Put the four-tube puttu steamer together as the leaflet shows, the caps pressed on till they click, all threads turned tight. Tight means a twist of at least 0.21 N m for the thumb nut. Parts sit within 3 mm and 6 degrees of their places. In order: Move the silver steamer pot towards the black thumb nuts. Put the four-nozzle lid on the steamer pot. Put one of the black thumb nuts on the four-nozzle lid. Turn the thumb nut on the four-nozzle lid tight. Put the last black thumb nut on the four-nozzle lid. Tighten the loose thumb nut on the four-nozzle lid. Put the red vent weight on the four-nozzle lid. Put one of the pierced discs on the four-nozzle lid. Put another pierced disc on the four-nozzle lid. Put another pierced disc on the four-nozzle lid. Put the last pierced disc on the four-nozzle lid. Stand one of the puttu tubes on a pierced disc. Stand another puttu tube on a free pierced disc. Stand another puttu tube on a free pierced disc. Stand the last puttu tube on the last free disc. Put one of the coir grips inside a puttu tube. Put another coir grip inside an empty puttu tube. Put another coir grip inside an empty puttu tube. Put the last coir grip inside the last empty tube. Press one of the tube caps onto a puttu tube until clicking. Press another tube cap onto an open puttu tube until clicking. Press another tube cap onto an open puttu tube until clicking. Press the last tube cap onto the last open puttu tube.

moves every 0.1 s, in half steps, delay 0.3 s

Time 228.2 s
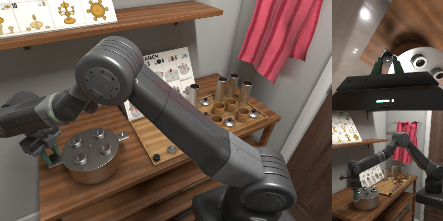C539 R400644361500600500564500577029e477542331

R504498499500606500500
R504498499500606500500
R502498499500606500500
R502498499500604500500
R502498499500604500500
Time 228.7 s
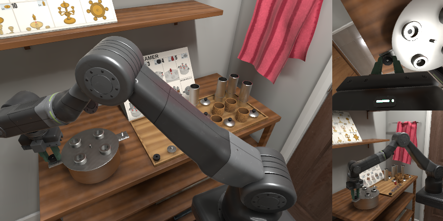C539 R400644361500600500599500487029e477542331

R502498499500606500500
R502498499500606500500
R502498499500598500510
R502498499500560500500
R502498499500520500500
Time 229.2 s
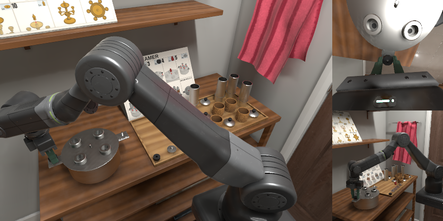C539 R400644361500600500542500409029e477542331

hold
hold
hold
R502498500500456502500
R502498500500410502500
R504498501500396500500
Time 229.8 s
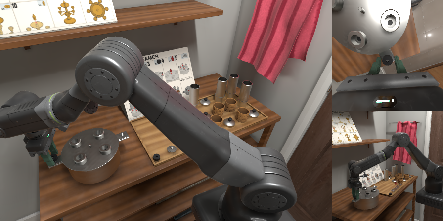C539 R400644360500600500516500401039e477542331

R502498499500396500500
R502498499500394500500
R502498499500394500500
R502498499500394500500
R502498500500396500500
